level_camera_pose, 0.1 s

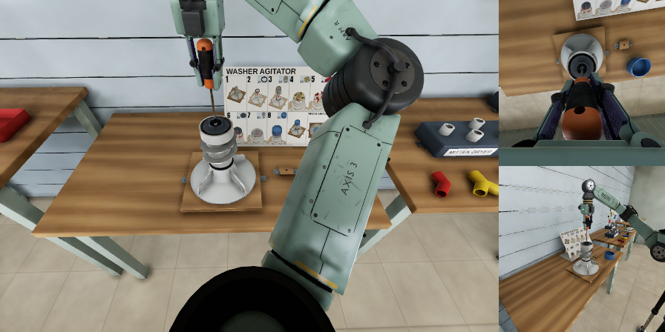R -92 229 469, 0 100 0, 99 0 -13, 29. Base. Head 2 49. Camera 608, 0 75 66, 100 0 0
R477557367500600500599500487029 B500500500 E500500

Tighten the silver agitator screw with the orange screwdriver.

R477557367500600500594500535000
